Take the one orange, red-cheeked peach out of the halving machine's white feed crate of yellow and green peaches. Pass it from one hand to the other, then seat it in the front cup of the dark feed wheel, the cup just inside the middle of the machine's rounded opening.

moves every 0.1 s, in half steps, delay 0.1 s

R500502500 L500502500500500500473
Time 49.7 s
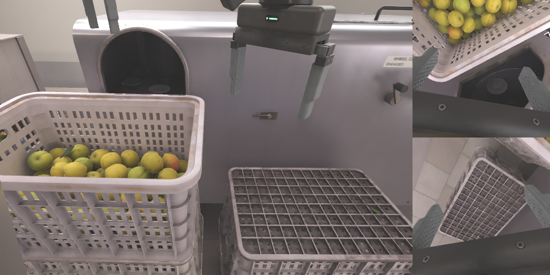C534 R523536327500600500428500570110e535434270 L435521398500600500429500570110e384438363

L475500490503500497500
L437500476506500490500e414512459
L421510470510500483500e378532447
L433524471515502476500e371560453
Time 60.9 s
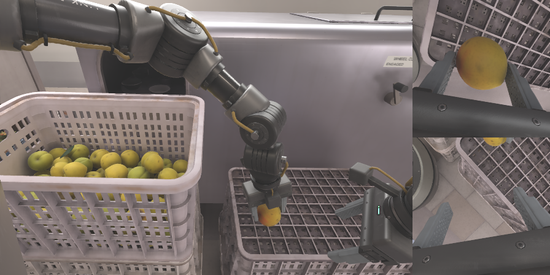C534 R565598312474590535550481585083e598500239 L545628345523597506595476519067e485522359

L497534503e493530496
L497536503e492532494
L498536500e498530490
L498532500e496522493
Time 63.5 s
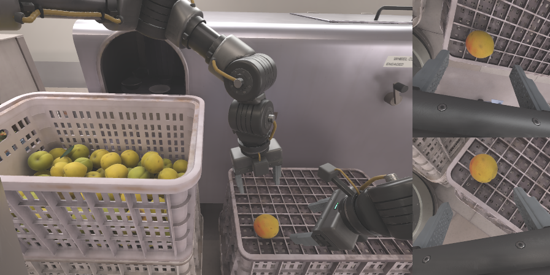C534 R555609327471583548568483571083e593516246 L535602350523597504597477511083e473504373

R464572556518536531500 L462406530500514502500
R470570546514530525500 L460404530500514502500
R483564531507516513500 L458406531501516504500
R490546517 L467428525501512504500
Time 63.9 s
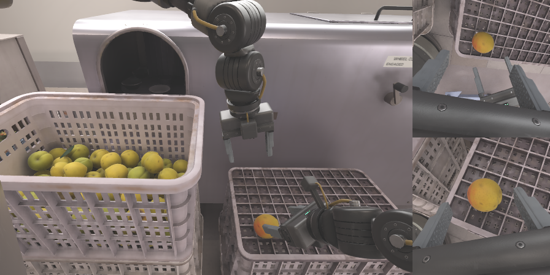C534 R548623338469572563585491552083e586537247 L527582355522597503597478501083e463489379

R496524507 L482464513499506502500
R499508502502500500500
hold
hold
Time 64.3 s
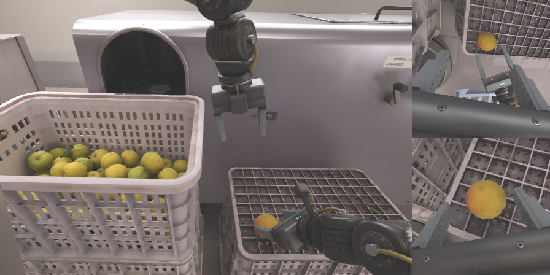C534 R546629340470570564586492550083e583542249 L523572358521598502598479495083e457482381

hold
hold
R498528511499500502500
R499552521499500504500
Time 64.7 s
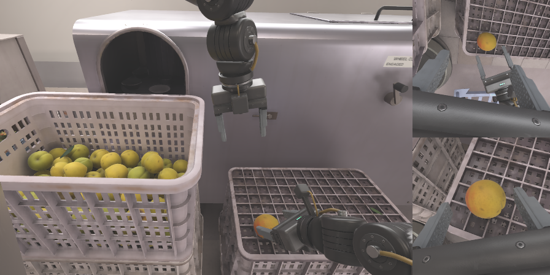C534 R546629340470570565586491550083e583542248 L523572358521598502598479495083e458482381

R494558524
R492546525
R491536521 L499502502
R494528516500500500497
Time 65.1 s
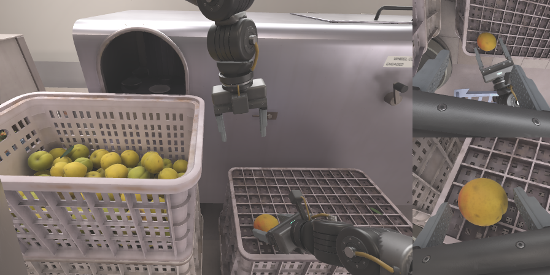C534 R545639345468570564586493550083e575549253 L523572358521598502598479495083e458482381

R496520509
R498514507
R499508504500500498497
hold
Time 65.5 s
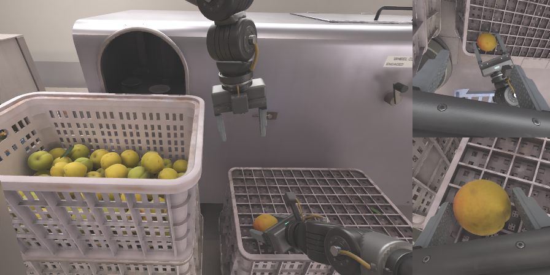C534 R544643347468570564586494550080e571552256 L523572358521598502598479495083e457482381

R500502500500500500497
L500502500
R500502500500500500497
hold
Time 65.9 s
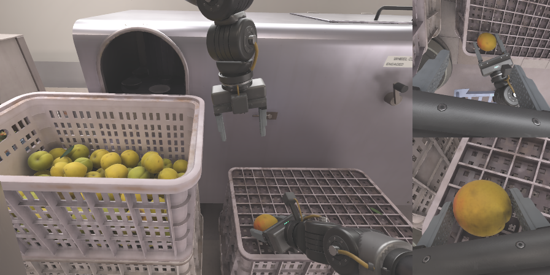C534 R544643347468570564586493550074e570552256 L523572358521598502598479495083e457482381

R500502502500500500497
hold
R500504502500500500497
hold
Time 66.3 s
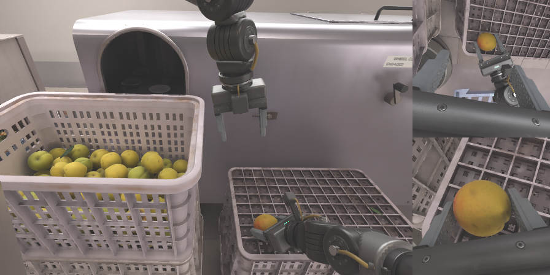C534 R544643347468570564586493550068e570552256 L523572358521598502598479495083e458482381

R500504500500500500497
R500490498500500500497 L498488500500504500500
R501468496498500500497 L499460502500508500500
R502436493500500500497 L497438503500510502500
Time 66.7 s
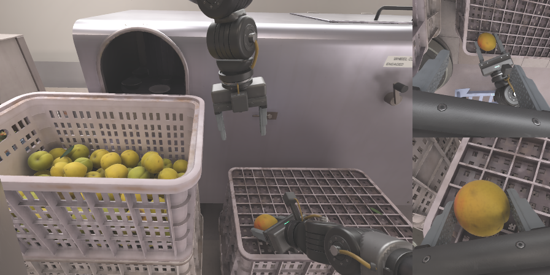C534 R544642347468570564586493550066e571552256 L523570359521598501598479493083e457481381

R500408490500500500497 L495432503500512502500e484442492
R496394493505498503497 L491434504502512501500e481442490
R490388500514494509497 L488434509500512502500
R481390505522492513497e543454467 L484436512500512502500
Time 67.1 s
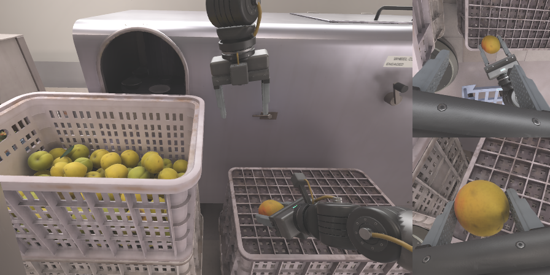C534 R544622345467568565586493551065e581540252 L522556359520598501597480485083e454471380

R474388511527492516497e534462469 L483436514500514500500
R466390514527490516500 L481438515500516500500
R462394520527490516497 L478440520500516502500
R457396527527492516500 L473444523500516502500
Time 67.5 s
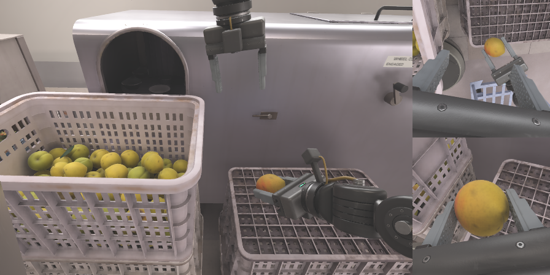C534 R538599347456551574583492555064e588533245 L518542362519598499595481475083e447462380

R452402532527492516500 L469446526500516502500
R445406538526492514497 L466448529500516502500
R440410541524492515500 L464452529500518502500
R437416544524494515500 L461456532500518502500
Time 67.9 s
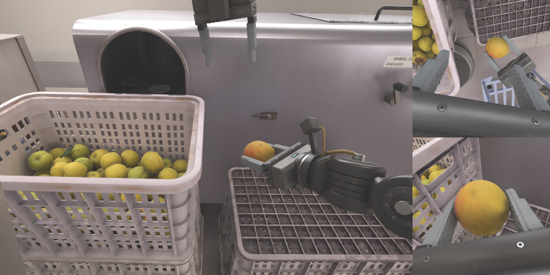C534 R528578354447532579581491558064e589532246 L512530368518598497591482464083e439456379

R436420549524496513500 L457460535500518502500e455470492
R432426551523496511500 L455466536500520500500e454466489
R429428556522494513500 L454468538500522500500e453462485
R429436556519494512500 L452474540500522502500e457470486
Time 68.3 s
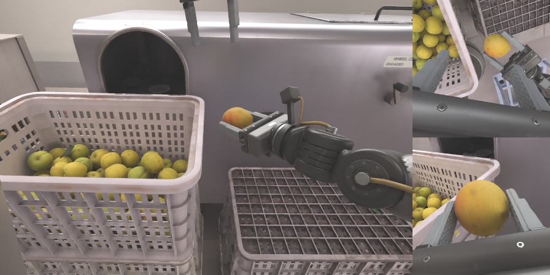C534 R514561365442513581580488559064e584534254 L503522375517598495585483451083e430450378

R428438559519496512500 L451480543500522502500
R426442559519496510500e445504563 L449488543500524502500
R426446561519498510500e438502565 L447494544500526500500
R425448564519498510500 L447504544500530500500
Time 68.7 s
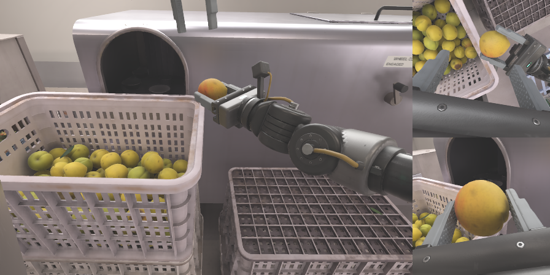C534 R499548377439498579579486560064e573536266 L493518384515599492576483437083e421447377

R423454564517498510500 L448514541500534500500
R430458560514498509500 L461524532500530500500
R444468549512498507500 L476532518500520500500
R462480532509498504500 L490528509500510500500
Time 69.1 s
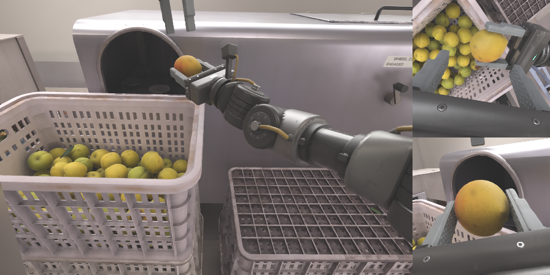C534 R484538390438485577578485560064e557538279 L483521392514598489560483422083e415448378

R483492514
L501504498
L501502498500500502500
L500502498
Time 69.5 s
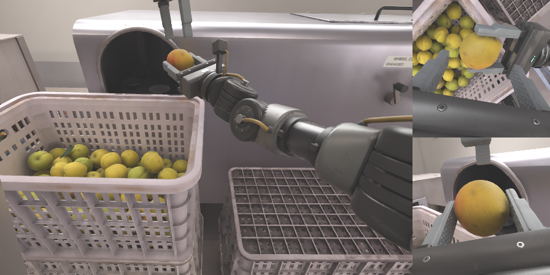C534 R481536393438482576578484560064e550538283 L482523392513598488558483421083e414450379

hold
hold
R500502500
L500500498
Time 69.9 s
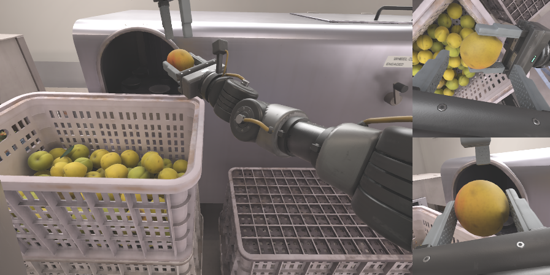C534 R481536393438482576578484560064e551538283 L482523392512599488558483420083e414450379

hold
hold
hold
L505534497500500500506
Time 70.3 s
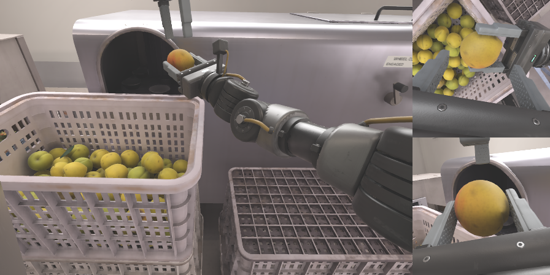C534 R481536393438482576578484560064e551538283 L482523392513599488558483420083e414450379

L509566494
L509574494
L509562496500500498497e505522511
L505544495
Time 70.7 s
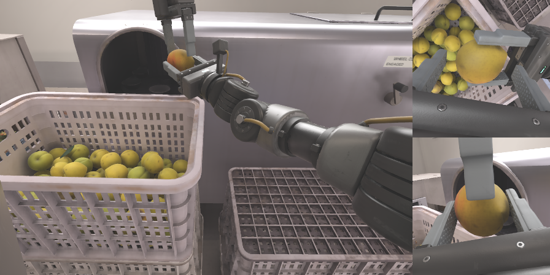C534 R481536393438482576578484560064e551538283 L484534391512599488558483420089e415455382

L503526495500500500497
L501512496
L500506498500500500497
L500502500
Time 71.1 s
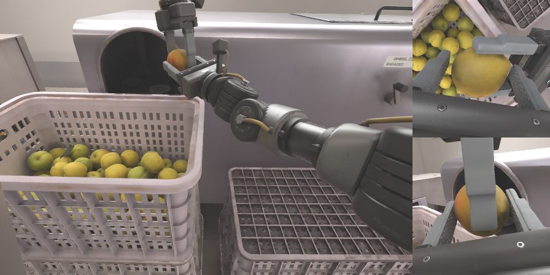C534 R481536393438482576578484560064e551538283 L485539390512598488558483420078e416458383

L500502500500500500497
hold
L500502500500500500497
hold
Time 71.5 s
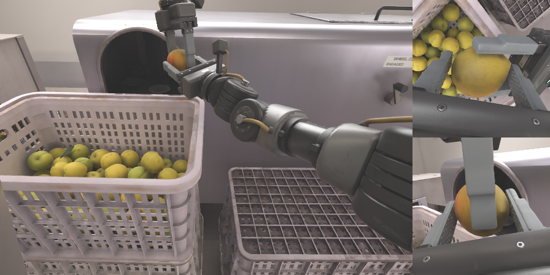C534 R481536393438482576578484560064e551538283 L485539390513598488558483421072e416458383

L500502500500500500497
hold
L500502498500500500497
R500502500500500500521
L500502498500500500497
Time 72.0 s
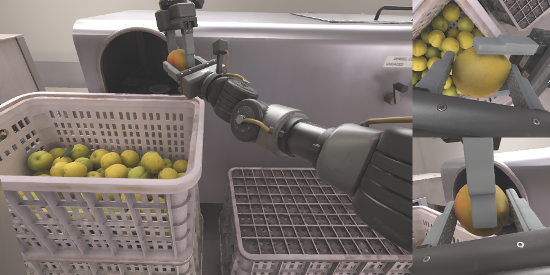C534 R481536393438482576578484560064e551538283 L485539390513598488558483421070e416458383

hold
L500500500500500500497
L500500500500500500497
L500500500500500500497
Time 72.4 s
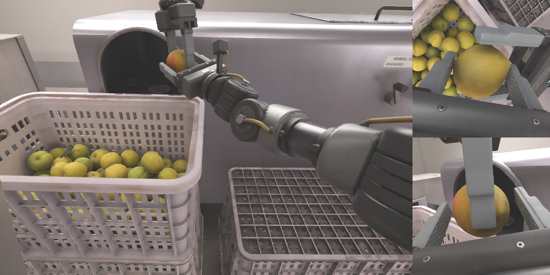C534 R481536393438482576578484560085e551538283 L485539390513598488558483421068e416458383

R512504483 L500500500500500500497
R534510453 L500500500500500500497
R552514428 L482510511510492498497
R556510416 L451526528528478495497e436524509
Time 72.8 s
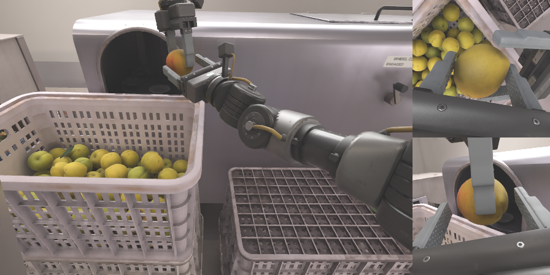C534 R485537387438482576578484560085e556538280 L484539391513599488559483421066e416458383

R551506413 L425538545542468494497e412534509
R543502415 L415542556545464491497
R537502423 L420540559545464489500
R533500434 L428540561544466487497
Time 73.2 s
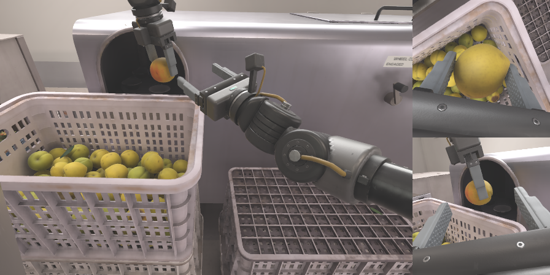C534 R495538369438482577579484560085e571540266 L469547401517596520575500434066e401464385

R524500453 L435538561546466485500
R511500477 L437538563545466481500
L441536564544470479497e447564501
L449538568546470477500e451580502
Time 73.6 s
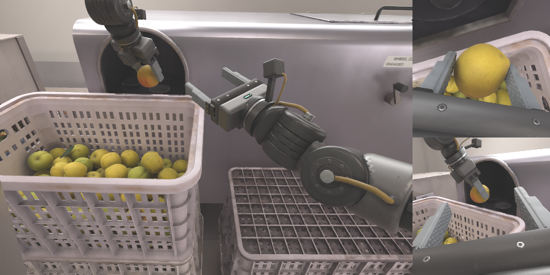C534 R499537361438482576578484560085e578540257 L456554413519582553589508455065e388474386

L461536567543472475500e461582501
L470534565543474473500e457580492
L479532559534480477500
L487534555518490489500
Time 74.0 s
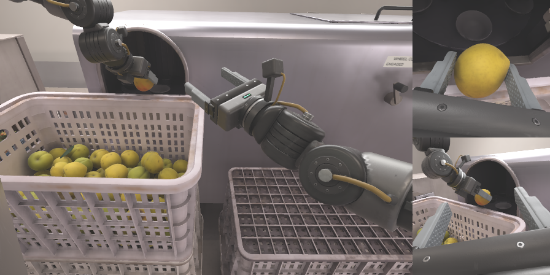C534 R499538361438482576578484560085e578540257 L449561427520559578597501475065e379491385

L494528543
hold
R502502500 L501504506
hold
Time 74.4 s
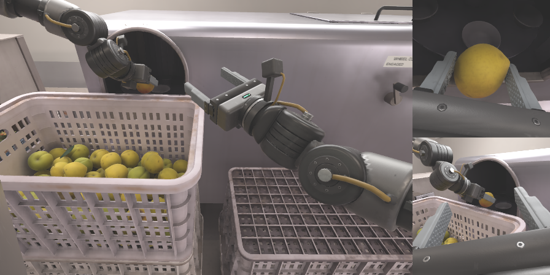C534 R499538361438482576578484560085e578540257 L447566434519555582597500478065e374497384

L500502500502500500500
hold
hold
hold
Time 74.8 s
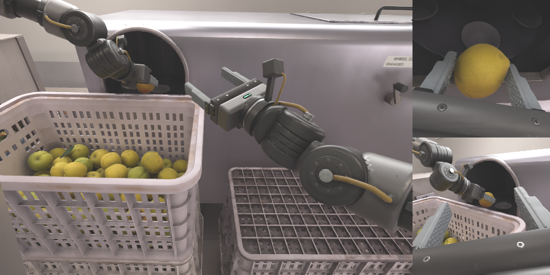C534 R499538361438482576578484560085e578540257 L447566434519554582597500478065e374498384

hold
hold
R501502498
hold
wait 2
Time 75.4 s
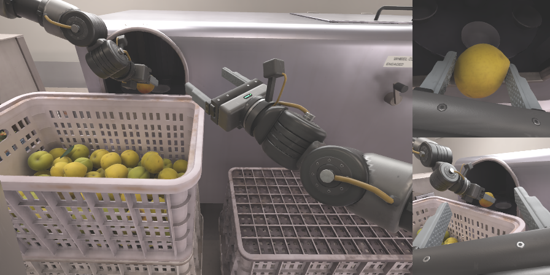C534 R500538361438482576578484560085e579540257 L447566434519554582597500478065e374498384

L505516536
L511528571e510516506
L515524589
L518512584
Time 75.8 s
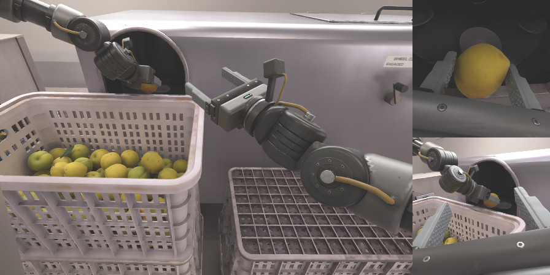C534 R499537361438482576578484560085e579540257 L449569443518554582598500478065e375499384

L518506572
L514508558
L509514545
L506522534
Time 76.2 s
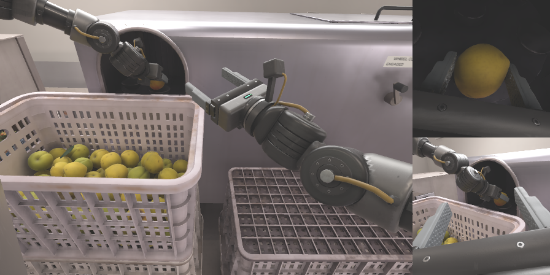C534 R500538361438482576578484560085e579540257 L452571457519554582597500478065e382501387

L504528517
L502526508
L500522502
L500514500
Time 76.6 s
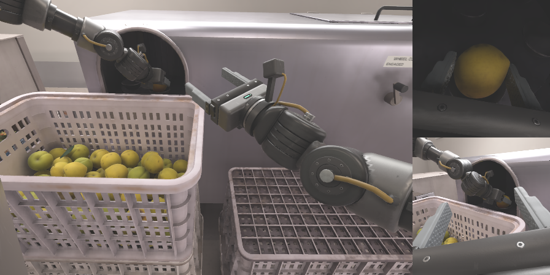C534 R500538361438482576578484560085e579540257 L453576461519554582597500478065e386503388

L500510498
hold
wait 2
L500500500500500500518
hold
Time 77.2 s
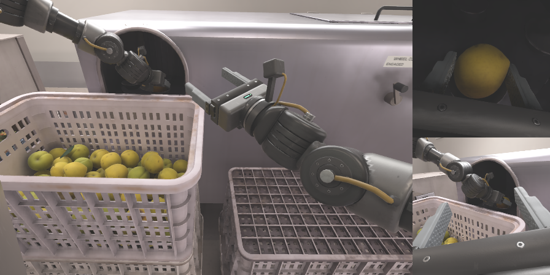C534 R500538361438482576578484560085e579540257 L453578461519554582597500478065e386504388

hold
hold
hold
hold
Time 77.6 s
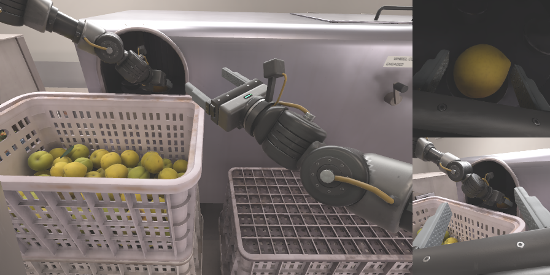C534 R500538361438482576578484560085e579540257 L453577461519554582597500478083e386504388

L499498496
L497488486
L493476471
L489468455
L485468438
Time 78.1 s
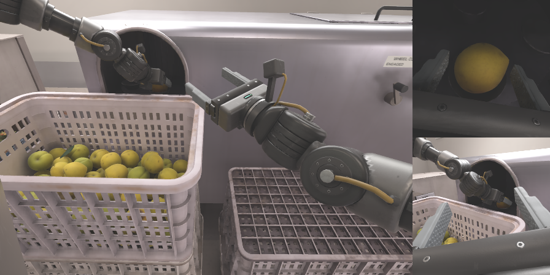C534 R500538361438482576578484560085e579540257 L452575458519554582597500478083e384503388

L481478420e456488482
L480480410498500500500e461486485
L479474406492500502500e474480486
L480462408488500503500e490470494
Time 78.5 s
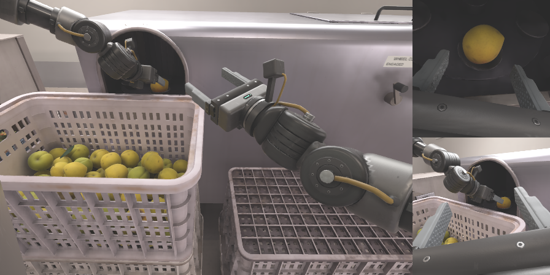C534 R499538361438482576578484560085e579540257 L449568442519554582597500477083e375500384

L481448414488500503500
L482446424488498503500
L482450436491498504500e531452511
L485464456493498504500e531450509
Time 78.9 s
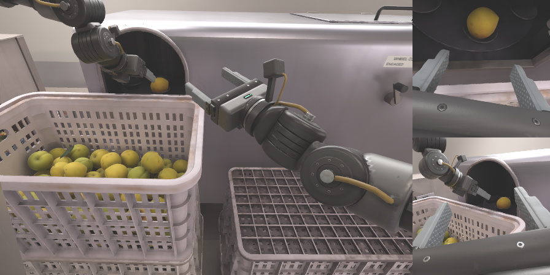C534 R500538361438482576578484560085e578540257 L445558423519561577597499476083e374494384

L491484482
hold
hold
L499504502
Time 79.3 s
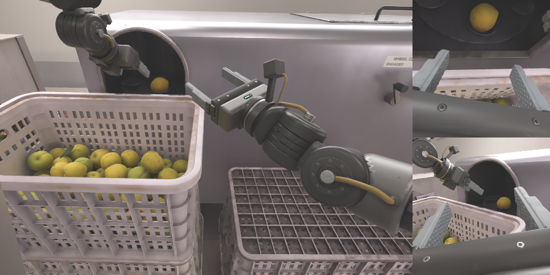C534 R500537361438482576578484560085e579540257 L443553417518563575597499477083e377488384

hold
R500502500
hold
hold
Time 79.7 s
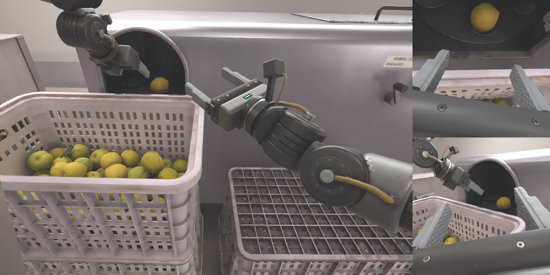C534 R500538361438482576578484560085e579540257 L443553418518563575597500477083e378488385

hold
hold
hold
hold
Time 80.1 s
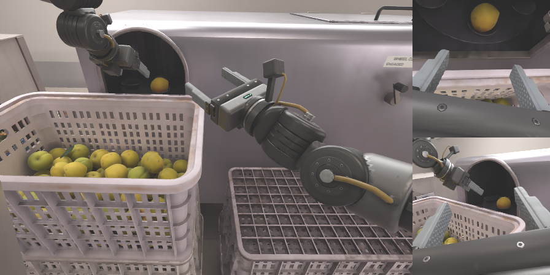C534 R499538361438482576578484560085e578540257 L443553418518564575597500477083e378488385

hold
hold
hold
hold
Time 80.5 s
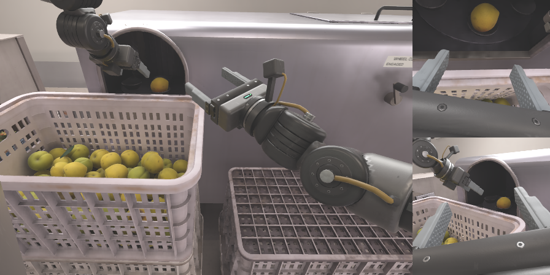C534 R499538361438482576578484560085e578540257 L443553418518563575597500477083e378488385

done
